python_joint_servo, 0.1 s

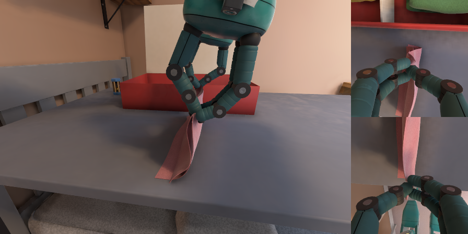R joints 109 48 -70 120 -87 79 7, 386 9 900, -1 21 -98, -1 -98 -21, 0, tips 0 -4 142, 12 5 145, -12 5 144. L joints 114 26 -71 66 -100 102 -27, 578 7 902, 9 21 -97, 0 -98 -21, 0, tips 0 4 142, 12 -7 145, -12 -5 144. Torso joints 401. Base. Head 8 22. Camera 190 13 965, 92 13 -37, 14 -99 0
right.servo_j([1.901, 0.838, -1.226, 2.090, -1.521, 1.383, 0.114])
right.gripper.move(0.000)
right.move_thumb(0.000, -0.004, 0.142)
right.move_index(0.012, 0.005, 0.145)
right.move_middle(-0.012, 0.005, 0.144)
left.servo_j([1.986, 0.455, -1.237, 1.159, -1.751, 1.781, -0.473])
left.gripper.move(0.000)
left.move_thumb(0.000, 0.004, 0.142)
left.move_index(0.012, -0.007, 0.145)
left.move_middle(-0.012, -0.005, 0.144)
torso.move(0.401)
base.move(0.000, 0.000, 0.000)
head.move(0.138, 0.384)

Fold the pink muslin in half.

right.servo_j([1.874, 0.885, -1.249, 2.125, -1.543, 1.344, 0.096])
right.move_thumb(0.000, 0.011, 0.134)
right.move_index(0.012, -0.008, 0.138)
right.move_middle(-0.012, -0.008, 0.138)
left.servo_j([1.985, 0.400, -1.259, 1.108, -1.771, 1.768, -0.470])
left.move_thumb(0.000, -0.011, 0.133)
left.move_index(0.012, 0.006, 0.139)
left.move_middle(-0.012, 0.006, 0.138)
